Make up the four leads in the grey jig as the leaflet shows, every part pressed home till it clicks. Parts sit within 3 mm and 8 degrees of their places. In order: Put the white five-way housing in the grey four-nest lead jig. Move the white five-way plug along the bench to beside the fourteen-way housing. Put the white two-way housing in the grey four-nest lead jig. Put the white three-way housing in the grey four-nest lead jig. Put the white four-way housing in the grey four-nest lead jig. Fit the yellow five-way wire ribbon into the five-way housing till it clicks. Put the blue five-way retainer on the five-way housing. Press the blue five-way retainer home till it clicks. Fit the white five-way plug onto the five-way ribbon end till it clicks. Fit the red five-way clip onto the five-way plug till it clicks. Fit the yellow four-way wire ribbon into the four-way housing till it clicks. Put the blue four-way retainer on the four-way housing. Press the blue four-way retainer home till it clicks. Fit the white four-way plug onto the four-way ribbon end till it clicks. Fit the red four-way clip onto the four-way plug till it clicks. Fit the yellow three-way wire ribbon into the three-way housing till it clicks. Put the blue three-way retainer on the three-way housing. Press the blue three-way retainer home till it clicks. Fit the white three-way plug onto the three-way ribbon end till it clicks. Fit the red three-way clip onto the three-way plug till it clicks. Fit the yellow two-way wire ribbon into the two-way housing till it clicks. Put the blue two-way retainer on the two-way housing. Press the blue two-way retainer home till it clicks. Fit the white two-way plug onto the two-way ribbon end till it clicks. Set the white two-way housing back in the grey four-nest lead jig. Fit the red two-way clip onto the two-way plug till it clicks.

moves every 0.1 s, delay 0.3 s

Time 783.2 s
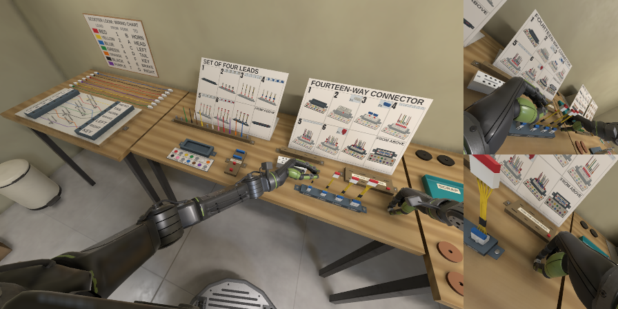C549 R637651322492600503530500596000t515536625i516555626m506543574r490540566l478539560e631555238 L569629344596505473473500404000t515461624i524448625m506447625r489458557l478459551e455611293 E506549

Rt501508498m500500497r500500497l500500497 Lt500493498m500503498
hold
Rm500500497r500500497l500500498
R498494500m500500497l500501498
R498487500
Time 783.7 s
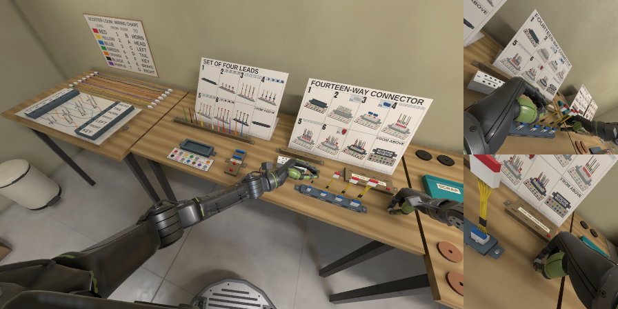C549 R637651322492600503530500596000t515537625i516555626m506543570r490540562l479539556e631555238 L569629344596505473473500404000t515461624i524448625m506447625r489458557l478459551e455611293 E506549

R495476504501501500500m500501498r500501498
R492464510501502500500
R486458516500502500500m500501498r499501499l500501499
R480457520500502500500
R473460522500503500500
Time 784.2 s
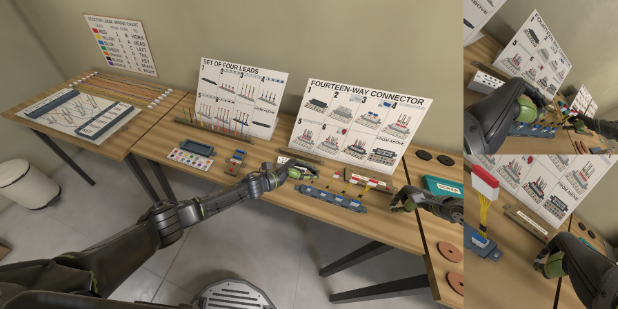C549 R637646323492600503530499595000t515537625i516555626m506544566r490541559l479540553e632554235 L569629344596505473473500404000t514461624i524448625m506448624r489458557l478459551e455611292 E506549

R467464522500503500500
R462469521500503500500
R457474519
R453480516501502500500
R450484514501503500500
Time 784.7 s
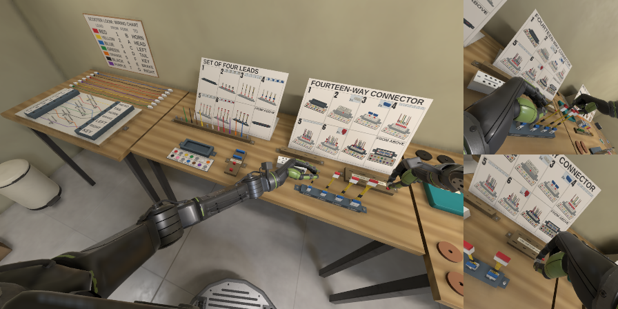C549 R625624334493600504535499594000t515537625i516555626m506545564r490541558l478541552e632551237 L569629344596505473473500404000t514461624i524448625m506447624r489458557l478459551e455611293 E506549

R449488511500503499500 Lt502493498
R448490508500503499500
R447492504501503500500
R447492501501502500500e486495534
R450494498500502500500e485494533
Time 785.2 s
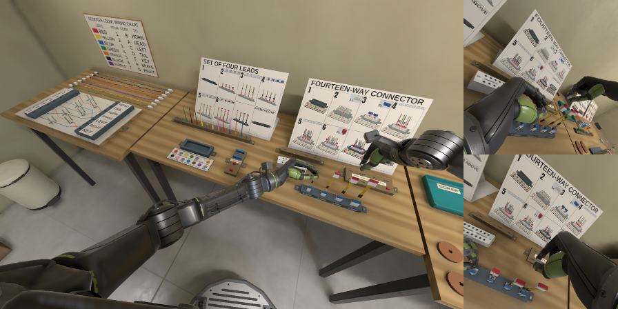C549 R600614343493600505539498592000t515537625i516555626m506545564r490541558l478541552e629549251 L569629344596505473473500404000t515461624i524448625m506447624r489458557l478459551e456611292 E506549

R456498495500502499500
R469506494500502499500
R485512496
R496512498
hold
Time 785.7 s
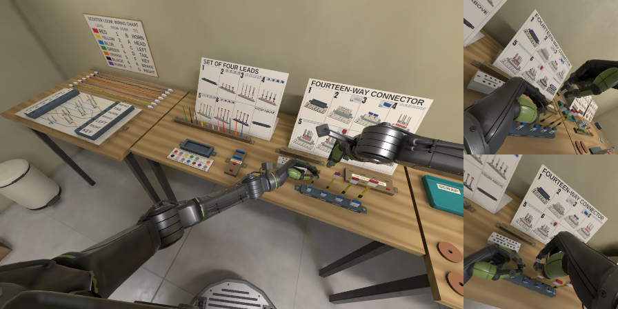C549 R572612343495600506544497590000t515537625i516555626m506545564r490541558l478541552e621547270 L569629344596505473473500404000t515461624i524448625m507447624r489458557l478459551e456611292 E506549

R500500499
hold
hold
hold
R499499499501500500500
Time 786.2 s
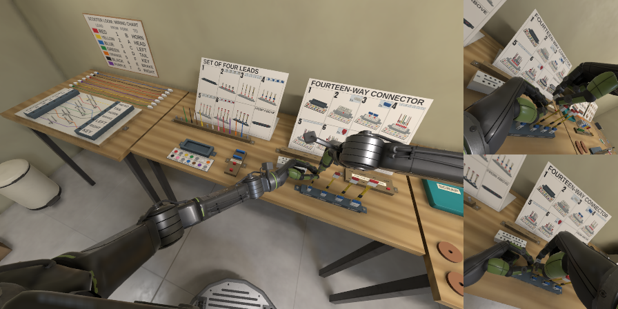C549 R570616342494600507545497589000t515537625i516555626m506545564r490541558l478541552e621549271 L569629344596506473473500404000t515461624i524448625m507447624r489458557l478459551e456611292 E506549

hold
hold
hold
R499499498502500499500
R499500498503499499500
R499501497503499499500
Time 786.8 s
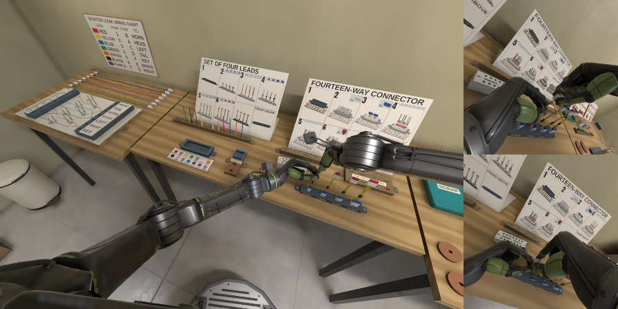C549 R570616342494600507545496589000t515537625i516555626m506545564r490541558l478541552e621549270 L569629344596505473473500404000t515461624i524448625m507447624r489458557l478459551e456611292 E506549

R499500498503499498500
R499499498502499499500
hold
hold
hold
